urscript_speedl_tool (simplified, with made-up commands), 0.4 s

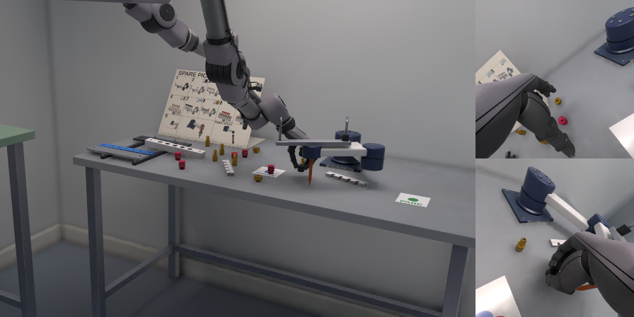R 229 519 1724, 0 100 0, 100 0 6, 15, tips 15 31 124, 22 60 124, 5 62 125, -12 41 57, -27 39 53. L 67 423 1897, 0 100 0, -46 0 -89, 96, tips 15 12 123, 26 -105 124, 5 -106 125, -16 -106 122, -40 -102 103. Base. Camera 564, 1 28 96, 100 -3 0

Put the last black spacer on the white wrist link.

right: speedl(in_tool([-0.013, 0.133, -0.172, -0.07, 0.00, 0.12]), a=5)
right: rq_move(254)
right: set_thumb([0.000, 0.000, 0.000])
right: set_index([0.000, 0.000, 0.000])
right: set_middle([0.000, 0.000, 0.000])
right: set_ring([0.000, 0.000, 0.000])
right: set_little([0.000, 0.002, -0.004])
left: speedl(in_tool([0.000, 0.000, 0.000, 0.00, 0.00, 0.00]), a=5)
left: rq_move(0)
left: set_thumb([0.000, 0.000, 0.000])
left: set_index([0.000, 0.000, 0.000])
left: set_middle([0.000, 0.000, 0.000])
left: set_ring([0.000, 0.000, 0.000])
left: set_little([0.000, 0.000, 0.000])
set_base([0.000, 0.000, 0.000])
